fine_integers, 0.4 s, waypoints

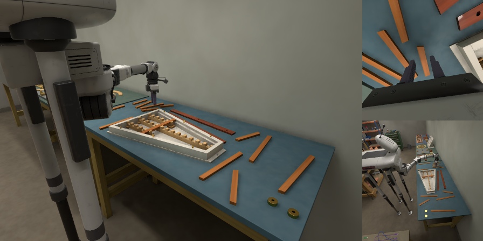R 809 388 57, 0 0 -100, -46 -89 0, 37. Base. Camera -29 -609 468, 68 62 -39, 67 -74 -1
80942,38835,5703,30517,-7382,13,3735,0,0,0

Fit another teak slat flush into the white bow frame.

80918,38844,1489,30540,-7365,24,3735,-9,7,0
